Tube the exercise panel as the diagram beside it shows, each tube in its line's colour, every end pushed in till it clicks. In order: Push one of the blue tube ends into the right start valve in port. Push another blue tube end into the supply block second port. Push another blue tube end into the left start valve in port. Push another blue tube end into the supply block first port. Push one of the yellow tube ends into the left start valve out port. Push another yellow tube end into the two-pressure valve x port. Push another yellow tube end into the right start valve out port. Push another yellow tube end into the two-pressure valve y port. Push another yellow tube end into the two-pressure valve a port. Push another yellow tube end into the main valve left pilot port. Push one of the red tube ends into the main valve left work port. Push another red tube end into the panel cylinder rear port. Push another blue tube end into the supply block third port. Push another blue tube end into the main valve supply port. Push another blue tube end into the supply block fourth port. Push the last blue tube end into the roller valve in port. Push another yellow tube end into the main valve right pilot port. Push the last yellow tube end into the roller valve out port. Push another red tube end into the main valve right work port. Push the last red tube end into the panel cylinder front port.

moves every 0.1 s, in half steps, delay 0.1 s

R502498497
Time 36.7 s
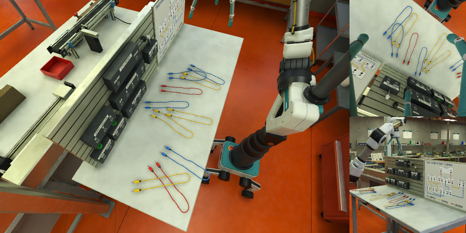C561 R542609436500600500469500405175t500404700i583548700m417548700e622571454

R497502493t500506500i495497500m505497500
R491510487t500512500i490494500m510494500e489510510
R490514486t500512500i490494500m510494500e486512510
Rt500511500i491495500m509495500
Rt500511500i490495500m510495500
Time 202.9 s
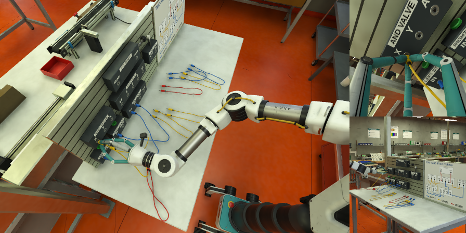C561 R427672315408514536513599495007t500492697i508506698m491507697e563646343

R467496510t500520492i473481485m526483487
R470498510t500520492i473483486m526484487
hold
R487500506
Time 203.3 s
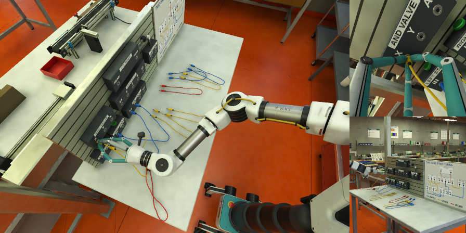C561 R425672315408514536513599495006t500493696i508506697m492507697e562646341

R497500501
R504500498
R508502495
R509500494
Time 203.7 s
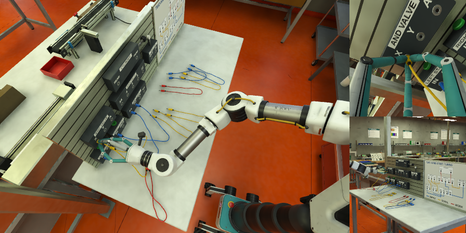C561 R425672315408514536513599495006t500493697i508506697m491506697e562646342

R508500495
hold
R506500494
hold
hold
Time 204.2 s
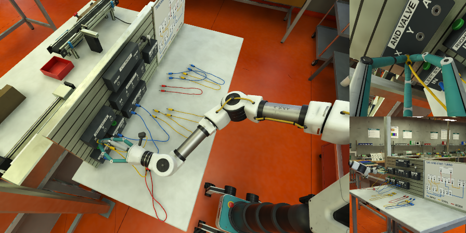C561 R425672315408514536513599495006t500493697i508506698m491506697e563646342

R502496497
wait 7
Rt500515494i481488491m519489491
Rt500504499i494496498m506497498
Rt500499500i501500500m499500500
Rt500499500i501500500m499500500
Rt500498500i501501500m499500500
Rt500498500i501501500m498501500
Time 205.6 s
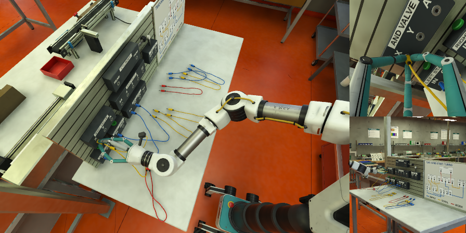C561 R426672315408514536513599495011t500490697i510507698m489507698e563646342

Rt500492500i506503500m494503500
Rt500489501i509504500m491505500
Rt500490502i508504501m493503501
Rt500494502i505502501m496502501
R504496498t500497501
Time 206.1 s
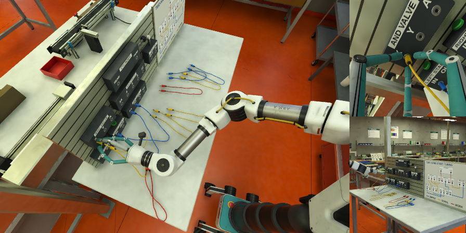C561 R426672315408514536513599495031t500479698i518511699m481512698e563646342

R514492492
R530486486t500499500
R553476479
R575472479501502498500
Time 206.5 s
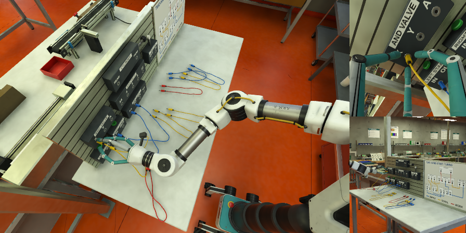C561 R427671314408514536513599495035t500476699i520512699m480512699e564646343

R605486491499500494500
R625506508496500488500
R625530546491500480500e582498583
R608546576490500475500e586484588
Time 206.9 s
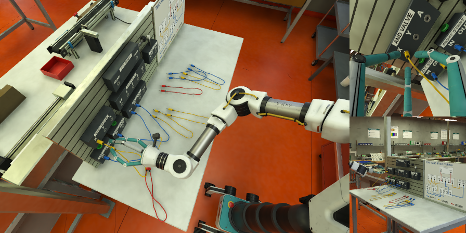C561 R443669313408517536516598494035t500476699i520512699m480512699e571648351

R585558604489502469500
R570562618490500467500
R561560624488500466500
R559560627488500466500
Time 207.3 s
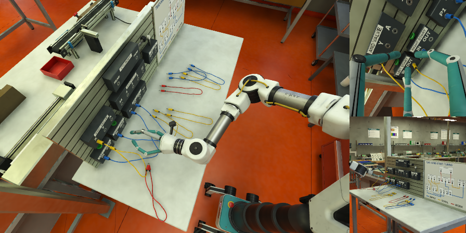C561 R460679328413534534532594487035t500476699i520512699m480512699e586644366

R557560626486500465500
R557562626488500466500
R556570621488500466500
R554576613489500469500
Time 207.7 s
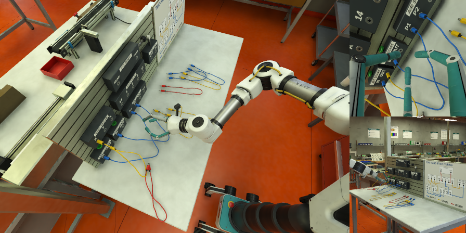C561 R470692349421553531549585481035t500476699i520512699m480512699e601637377

R547580589490500475500
R539576565493500481500
R528564542496500488500
R521546527498500492500
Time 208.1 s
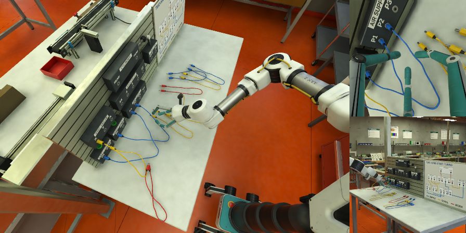C561 R479706366430566527562575476035t500476699i520512699m480512699e610632381

R511526512
hold
hold
hold
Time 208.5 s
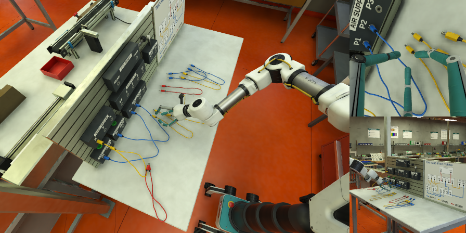C561 R482713370433569526564572475035t500476699i520512699m480512699e611633381

R503496499
R499496513t500505500i496498500m503498500e500488504
R494496527
R485502538500502500500t500505500i496498500m503498500
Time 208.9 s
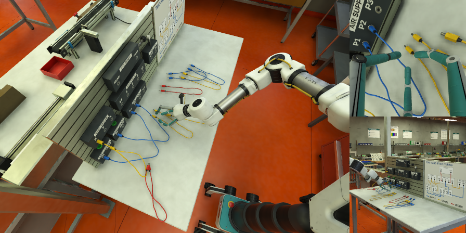C561 R482713371433569526565572475030t500479699i518511699m481511699e611633381

R476512537i497498499
R469526523t500509497i489493496m511494496
R463536505t500501500i499499500m501500500
R469538492t500505499i494496499m506496499
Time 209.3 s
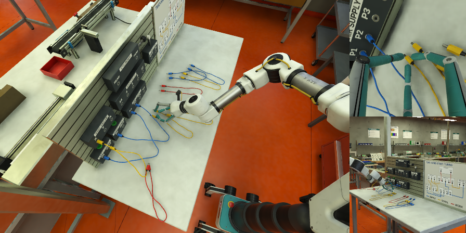C561 R478716377433569527564572474013t500487698i510506697m488507697e609632381

R476532485500500500500t500495502i506503503m495502503
R486524489
R493518493i505503501m495505502
R498512496
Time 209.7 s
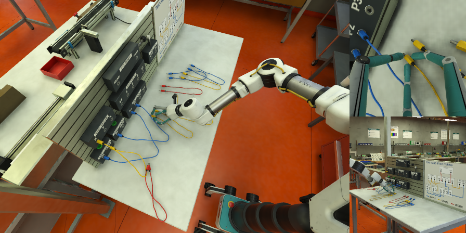C561 R473722375433569526565572474022t500482700i515508700m485508700e604636378

Rm499501500
Ri501502501m499502501
Ri501503501
Rm498503501
Ri501504501m498504501
Rt500505500i480490492m520490492
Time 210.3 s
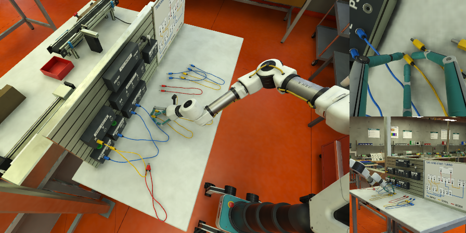C561 R473722375433569526564572474021t500482700i515507699m485507699e603637377

hold
Ri484492493
Ri488501497m512501497
Ri488502497
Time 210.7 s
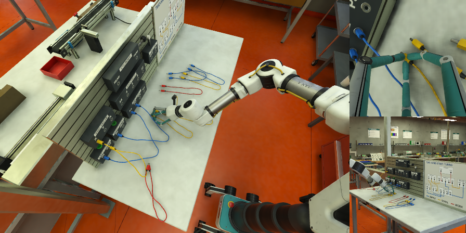C561 R473723375433569526565572474008t500487700i509500696m491500696e603637377

Rm511502497
Ri488500496m511500496
hold
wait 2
Ri480492491m520492491
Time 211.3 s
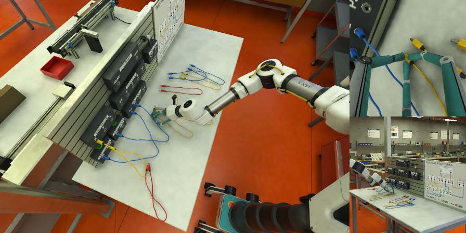C561 R473723375433569526564572474008t500487700i509501696m491501696e603637377

hold
Ri480493491m520493491
Ri480497492m520496492
Rt500502499
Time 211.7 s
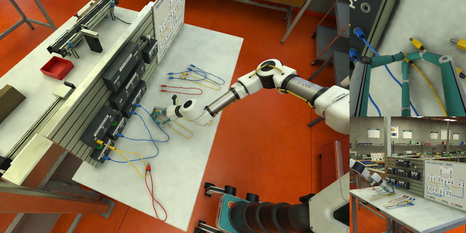C561 R473723375433569526565572474009t500486700i509498696m491498696e603637377

Rt500503499
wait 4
R501496498
hold
hold
R504480498
